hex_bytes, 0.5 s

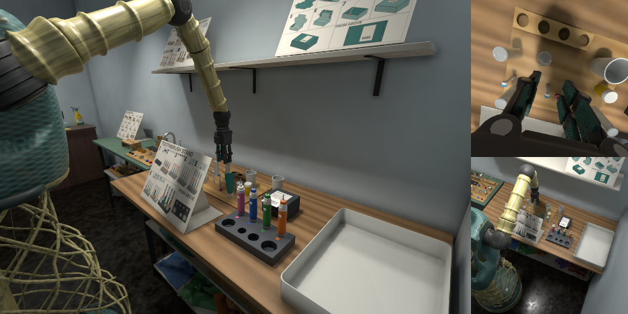R -69 386 1109, 1 100 1, 70 0 -71, 41. Base. Camera 1335, -1 32 95, 100 2 0

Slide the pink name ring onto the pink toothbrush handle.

452A249A27FB7F57BCB7C800800800
